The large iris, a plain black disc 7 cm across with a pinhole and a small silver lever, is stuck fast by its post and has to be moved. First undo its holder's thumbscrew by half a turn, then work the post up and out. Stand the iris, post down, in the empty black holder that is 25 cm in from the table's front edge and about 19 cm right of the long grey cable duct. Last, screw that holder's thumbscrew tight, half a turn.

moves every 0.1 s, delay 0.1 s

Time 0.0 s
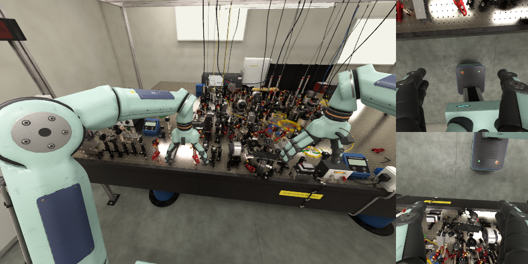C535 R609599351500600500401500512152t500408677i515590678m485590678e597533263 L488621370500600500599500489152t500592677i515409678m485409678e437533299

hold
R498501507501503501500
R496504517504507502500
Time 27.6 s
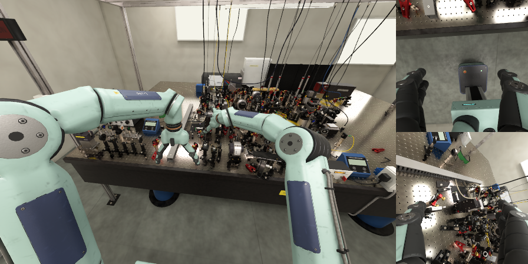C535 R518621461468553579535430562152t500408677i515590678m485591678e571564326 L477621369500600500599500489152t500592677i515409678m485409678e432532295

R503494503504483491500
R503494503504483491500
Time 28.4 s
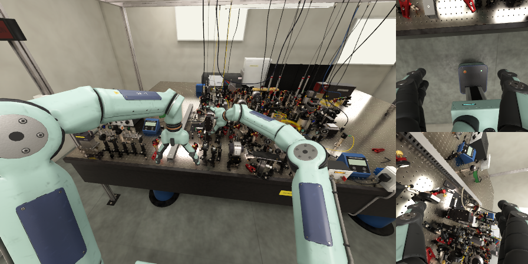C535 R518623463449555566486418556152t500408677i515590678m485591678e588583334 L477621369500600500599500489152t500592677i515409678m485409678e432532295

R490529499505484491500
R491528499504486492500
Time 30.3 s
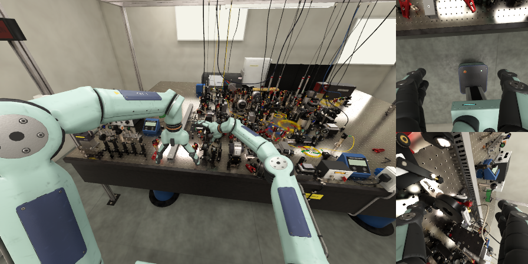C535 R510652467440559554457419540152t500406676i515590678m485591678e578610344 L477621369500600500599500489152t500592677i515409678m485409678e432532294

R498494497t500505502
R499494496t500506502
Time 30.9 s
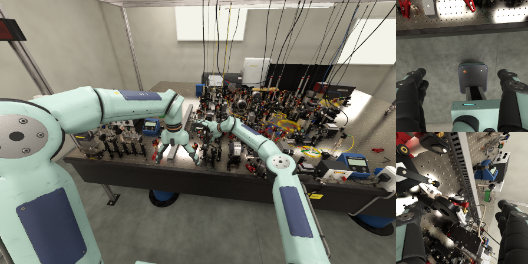C535 R509650465440559554457419540152t500404675i515590678m485591678e580607343 L477621368500600500599500489152t500592677i515409678m485409678e432532295

R501492500t500509504
R501493501
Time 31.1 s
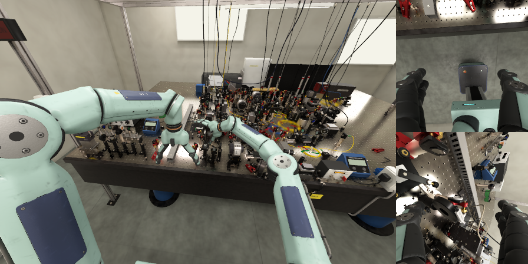C535 R509649465440559554457419540152t500405675i515590678m485591678e581606343 L477621368500600500599500489152t500592677i515409678m485409678e432532295

R501493503t500509504
R502494504t500509504
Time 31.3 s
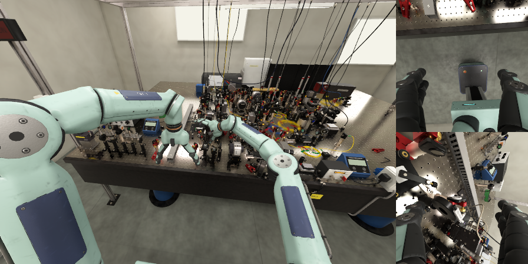C535 R509647465440559554457419541152t500406676i515590678m485591678e581605343 L477621369500600500599500489152t500592677i515409678m485409678e432532295

R502495505t500510504
R503496505
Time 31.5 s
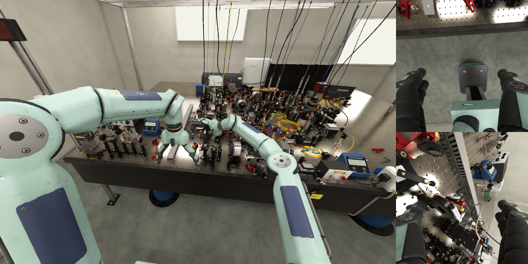C535 R510646465440560554457420541152t500408677i515590678m485591678e579605344 L477621369500600500599500489152t500592677i515409678m485409678e432532295

R503495502
R504494497t500505502
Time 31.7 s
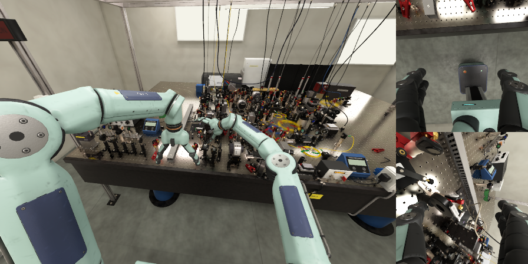C535 R511645466441560554457420541152t500412678i515590678m485591678e579605343 L477621369500600500599500489152t500592677i515409678m485409678e432532295

R504501491t500501500
R503508488t500496498
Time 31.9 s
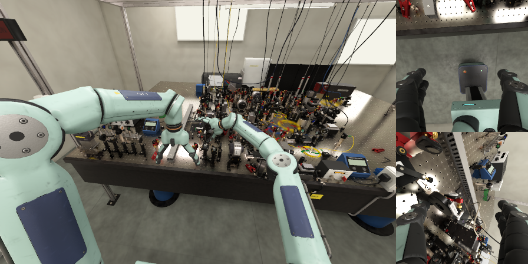C535 R511644465440559554456420540152t500415679i515590678m485591678e580604343 L477621368500600500599500489152t500592677i515409678m485409678e432532295

R501514491t500493497
R501513495
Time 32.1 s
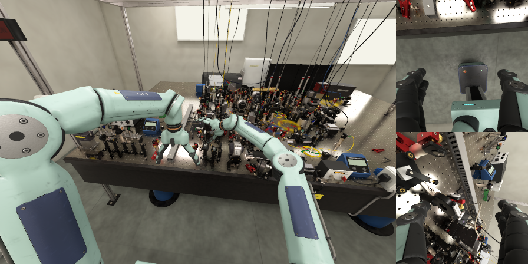C535 R512645463440559555457419540152t500415679i515590678m485591678e585603342 L477621369500600500599500489152t500592677i515409678m485409678e432532295

hold
R501502499
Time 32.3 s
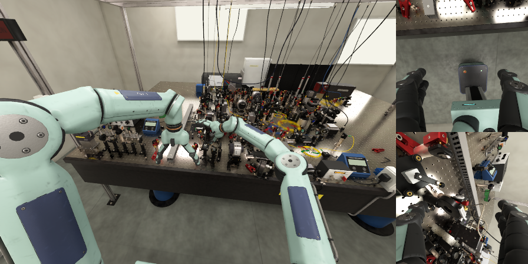C535 R512648461440559555457419540152t500410677i515590678m485591678e587603341 L477621368500600500599500489152t500592677i515409678m485409678e432532295

Rt500499500
hold
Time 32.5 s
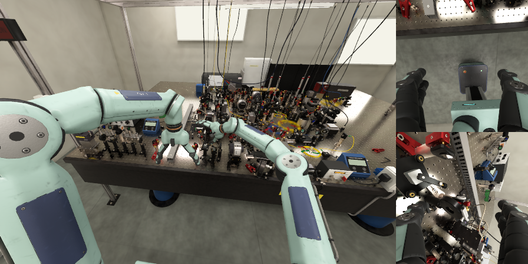C535 R512649461440559555457419539152t500409677i515590678m485591678e587604341 L477621368500600500599500489152t500592677i515409678m485409678e432532295

hold
R497508509
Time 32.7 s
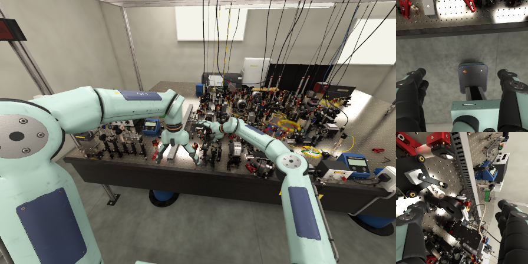C535 R512649461440559555457419540152t500408677i515590678m485591678e587604341 L477621368500600500599500489152t500592677i515409678m485409678e432532295

R494514517
R492510517
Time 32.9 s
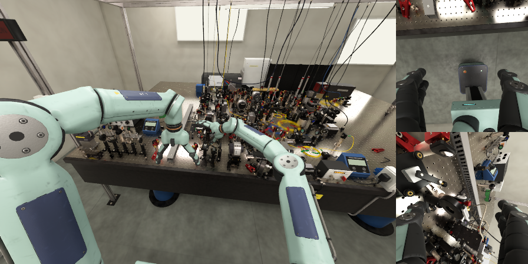C535 R511651464440559554457419540152t500408677i515590678m485591678e585605342 L477621369500600500599500489152t500592677i515409678m485409678e432532295

R494498510
R497493502 L500499499
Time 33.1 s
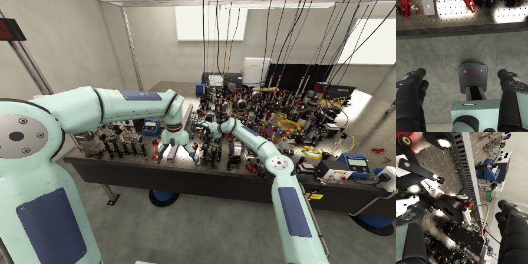C535 R510653466440559554457419540152t500407676i515590678m485591678e580609344 L477621368500600500599500489152t500592677i515409678m485409678e432532294

R498493498
R498494496t500505502
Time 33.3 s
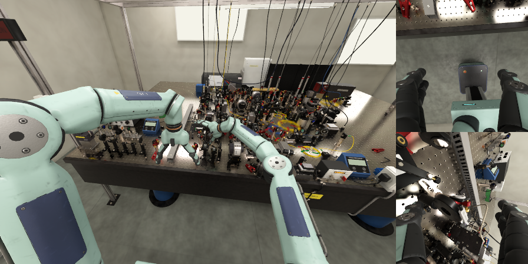C535 R509651467440559554457419540152t500404675i515590678m485591678e578609344 L477621369500600500599500489152t500592677i515409678m485409678e432532295

R499494496t500506502
R500493496t500507503
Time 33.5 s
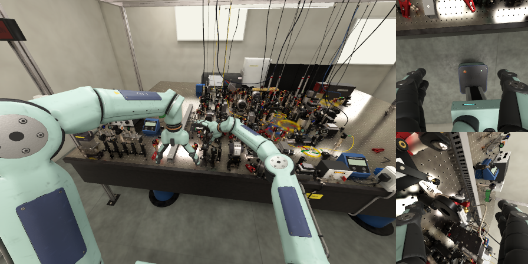C535 R509651466440559554456419540152t500404675i515590678m485591678e579608344 L477621368500600500599500489152t500592677i515409678m485409678e432532294

R500492497t500507503
R500492498t500508503
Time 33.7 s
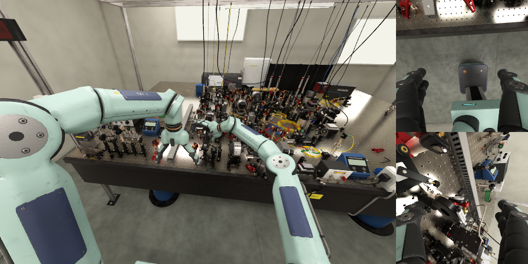C535 R509650465440559554457419540152t500404675i515590678m485591678e580607344 L477621369500600500599500489152t500592677i515409678m485409678e432532295

R501492499t500509504
R501492501
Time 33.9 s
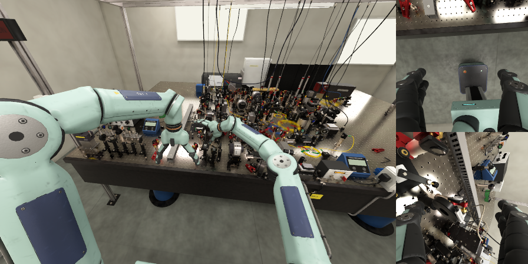C535 R509649465440559554457419540152t500405675i515590678m485591678e580606343 L477621369500600500599500489152t500592677i515409678m485409678e432532295

R502492502t500509504
R502493504t500509504
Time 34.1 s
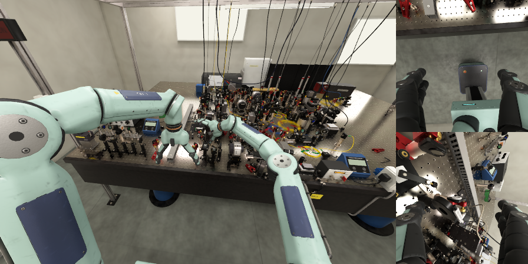C535 R509647465440559554457419541152t500405675i515590678m485591678e580605343 L477621369500600500599500489152t500592677i515409678m485409678e432532295

R502494505t500510504
R502495506
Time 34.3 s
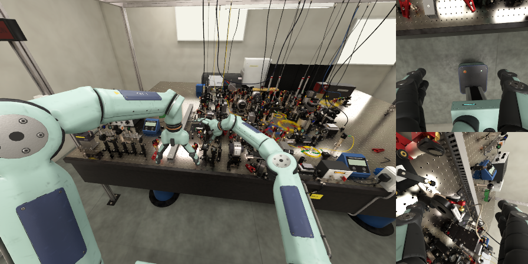C535 R510646465440560554457420541152t500406676i515590678m485591678e580605343 L477621369500600500599500489152t500592677i515409678m485409678e432532295

R503495506
R504494503
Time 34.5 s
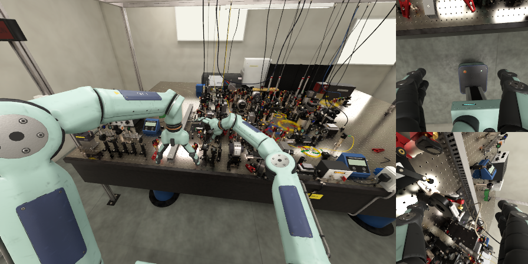C535 R510645466441560554457420541152t500409677i515590678m485591678e578605344 L477621369500600500599500489152t500592677i515409678m485409678e432532295

R504494497
R504495487t500501500
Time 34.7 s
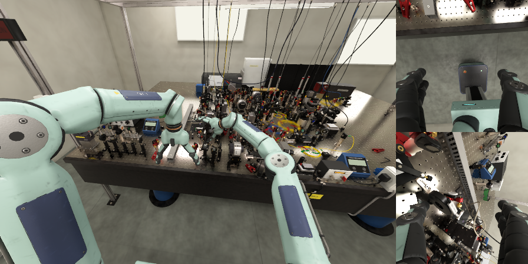C535 R511644466440560554456420541152t500415679i515590678m485591678e578605343 L477621368500600500599500489152t500592677i515409678m485409678e432532295

R503497480t500495498e531487488
R502500484t500493497e522493492
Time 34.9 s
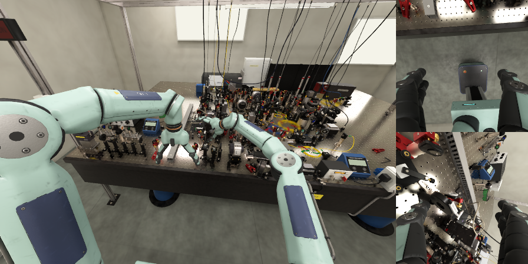C535 R512643463440559555457419540152t500415679i515590678m485591678e582602342 L477621369500600500599500489152t500592677i515409678m485409678e432532295

hold
hold
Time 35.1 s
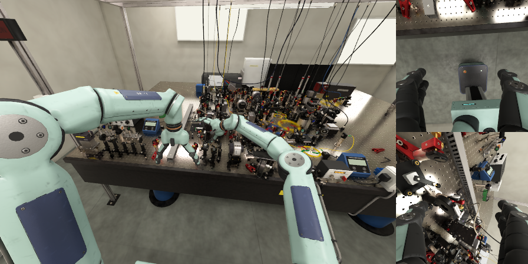C535 R512642460440559555457419539152t500411677i515590678m485591678e587600340 L477621369500600500599500489152t500592677i515409678m485409678e432532295

hold
R500500499t500499500
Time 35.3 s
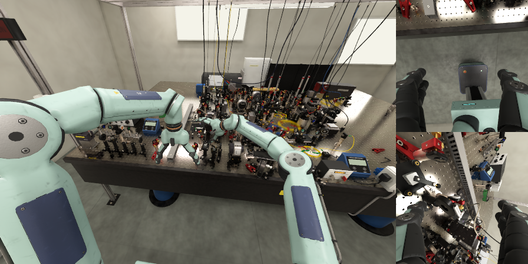C535 R512643460440559555457419540152t500409677i515590678m485591678e588600340 L477621368500600500599500489152t500592677i515409678m485409678e432532294

hold
hold
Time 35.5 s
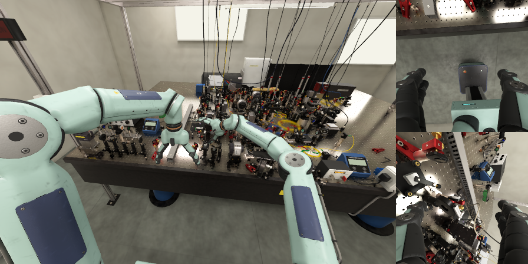C535 R512643460440559555457419540152t500408677i515590678m485591678e588600340 L477621369500600500599500489152t500592677i515409678m485409678e432532295

R501491499
R502481498
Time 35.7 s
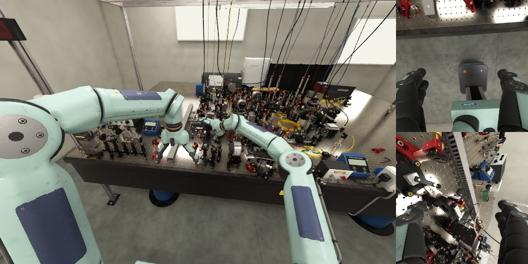C535 R512642460440559554457419540152t500408677i515590678m485591678e588600340 L477621368500600500599500489152t500592677i515409678m485409678e432532294

R503472497
R503468496
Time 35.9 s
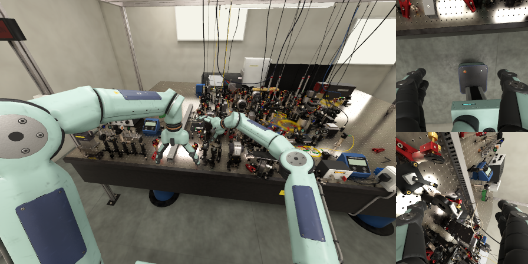C535 R512638459440559555457419540152t500408677i515590678m485591678e588598339 L477621369500600500599500489152t500592677i515409678m485409678e432532295

R504466495
R504465494
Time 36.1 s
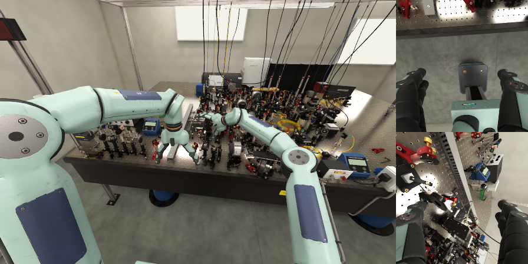C535 R513631458440559555457419540152t500408677i515590678m485591678e588594338 L477621369500600500599500489152t500592677i515409678m485409678e432532294

R507466489
R510467484
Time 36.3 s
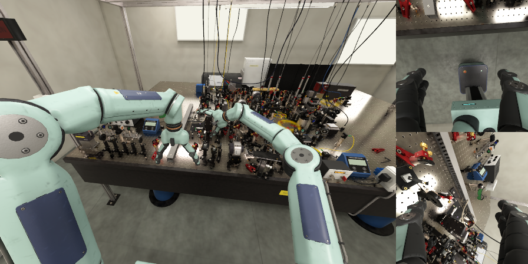C535 R514623457440559555457419540152t500408677i515590678m485591678e588591337 L477621369500600500599500489152t500592677i515409678m485409678e432532295

R515468478
R517469474
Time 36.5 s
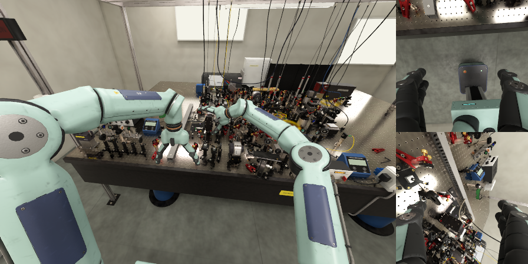C535 R517617453440559555457419539152t500408677i515590678m485591678e590586334 L477621369500600500599500489152t500592677i515409678m485409678e432532295

R519469472
R518470472e524479476
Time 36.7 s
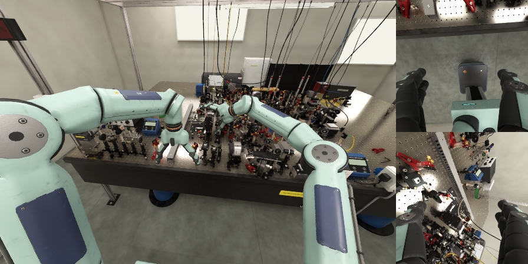C535 R521610448440559555457419539152t500408677i515590678m485591678e595580329 L477621369500600500599500489152t500592677i515409678m485409678e432532295

R516475475e520483479
R513481481e514487483
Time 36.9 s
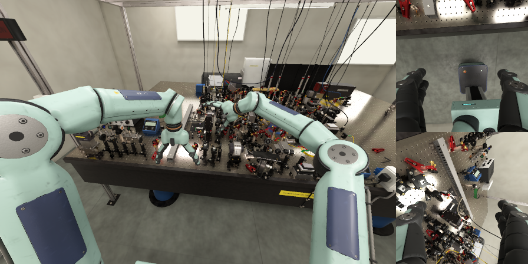C535 R524604442440558555457419539152t500408677i515590678m485591678e601575324 L477621369500600500599500489152t500592677i515409678m485409678e432532295

R507489489e506493491
Re502498498
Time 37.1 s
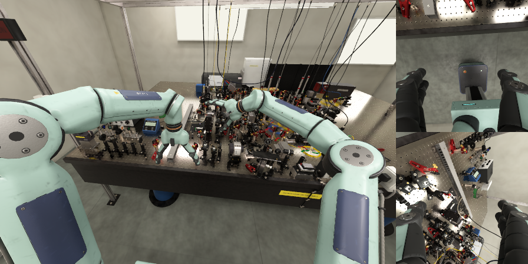C535 R527601438440558555457419539152t500408677i515590678m485591678e604572320 L477621369500600500599500489152t500592677i515409678m485409678e432532295

hold
hold
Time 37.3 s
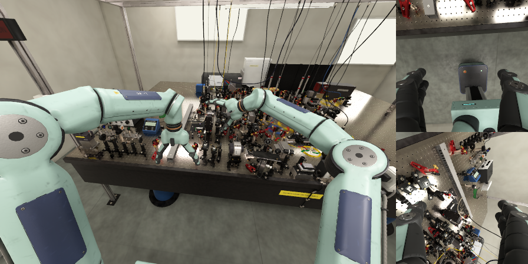C535 R527600438440559555457419540152t500408677i515590678m485591678e604572319 L477621369500600500599500489152t500592677i515409678m485409678e432532295

hold
hold
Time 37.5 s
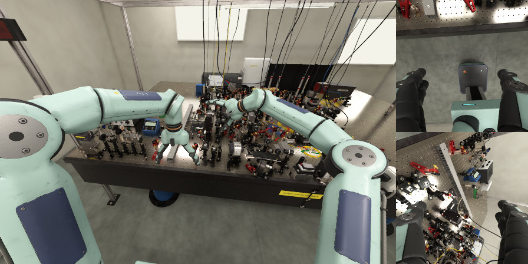C535 R527601438440559554457419540152t500408677i515590678m485591678e604572320 L477621369500600500599500489152t500592677i515409678m485409678e432532295

hold
hold
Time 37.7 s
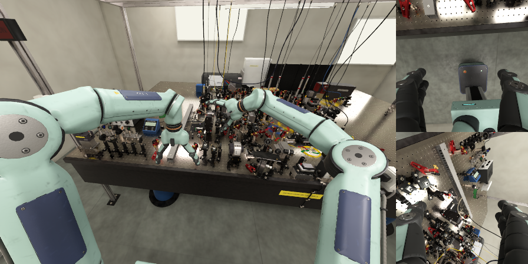C535 R527600438440559554457419540152t500408677i515590678m485591678e604572320 L477621369500600500599500489152t500592677i515409678m485409678e432532295

hold
hold
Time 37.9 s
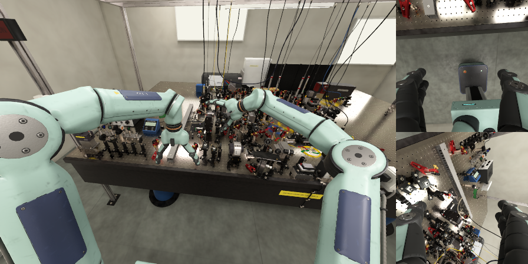C535 R527600438440559554457419540152t500408677i515590678m485591678e604572320 L477621369500600500599500489152t500592677i515409678m485409678e432532295

hold
hold
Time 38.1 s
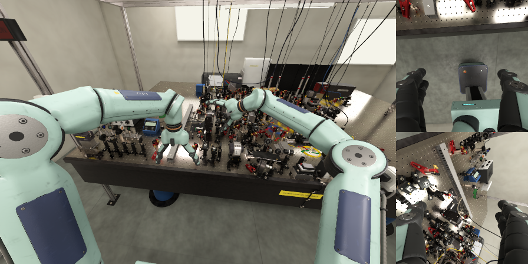C535 R527600438440559554457419540152t500408677i515590678m485591678e604572320 L477621369500600500599500489152t500592677i515409678m485409678e432532295

done
